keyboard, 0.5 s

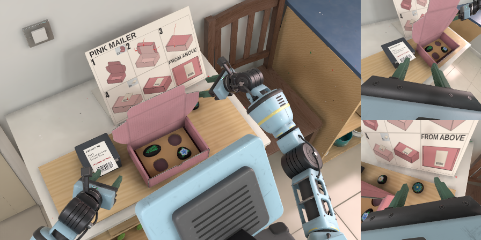R 120 1241 923, -65 68 35, 49 1 87, 67. L -181 1159 526, 24 58 78, 96 0 -29, 56. Base. Camera 1355, 2 85 53, 100 -3 0

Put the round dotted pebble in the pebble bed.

R> a19 f14 w10 i1 q6 j2
